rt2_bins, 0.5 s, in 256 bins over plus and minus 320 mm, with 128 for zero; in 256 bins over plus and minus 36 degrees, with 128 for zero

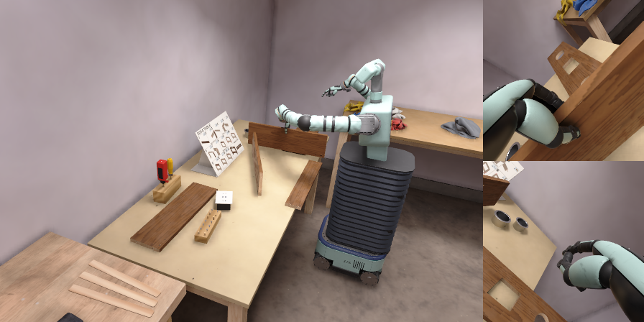R 374 -396 1052, 26 0 -97, 97 1 26, 0, tips 27 65 79, 24 92 102, 5 34 54. L 566 -24 897, -3 -7 -100, -2 100 -7, 14, tips 13 -25 105, 17 -51 105, 4 -51 105. Base. Camera 37 2036 1787, 34 -81 -47, -92 -40 4

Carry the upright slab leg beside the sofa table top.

0 128 128 128 128 128 128 255 128 128 128 128 128 128 128 128 128 128 130 128 130 129 126 255 128 128 128 128 128 128 128 128 128 128 128 128
